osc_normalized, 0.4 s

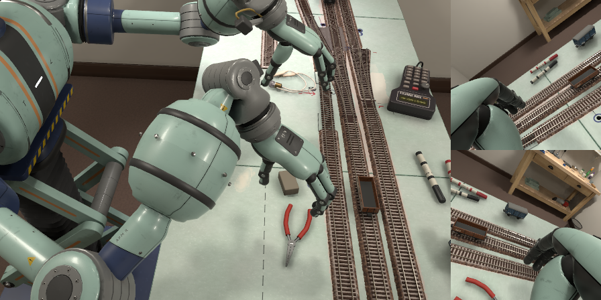R 605 -185 144, -1 0 -100, 94 -34 -1, 78, tips 15 0 125, 21 93 126, 4 93 125, -13 93 122. L 614 52 175, 0 0 -100, -100 0 0, 96, tips 15 12 123, 21 -106 124, 4 -106 125, -13 -107 122. Camera 538 -591 672, -7 67 -74, 100 9 -1

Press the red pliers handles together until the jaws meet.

done
